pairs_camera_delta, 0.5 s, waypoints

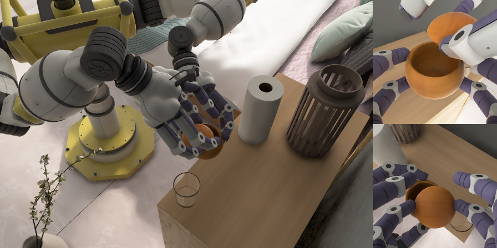R 49 16 842, 64 48 60, -2 79 -61, 64, tips 29 -45 235, 29 45 235, -29 50 235, -29 -50 235. L 55 48 942, 22 94 -25, -97 19 -15, 88, tips 30 56 234, 29 -57 234, -29 -55 234, -29 55 234. Camera 927, 0 -61 -79

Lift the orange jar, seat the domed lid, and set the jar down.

R: position x=+24 y=-8 z=+36 rotation rx=-0.1 ry=+0.0 rz=+0.1 grip=+1 thumb thumb_x=+0 thumb_y=+0 thumb_z=+0 index index_x=+0 index_y=+0 index_z=+0 middle middle_x=+0 middle_y=-51 middle_z=-18 ring ring_x=+0 ring_y=+52 ring_z=-18 | L: position x=+0 y=+0 z=+0 grip=-15 thumb thumb_x=+0 thumb_y=-25 thumb_z=-5 index index_x=+0 index_y=+37 index_z=-9 middle middle_x=+0 middle_y=+35 middle_z=-8 ring ring_x=+0 ring_y=-35 ring_z=-8
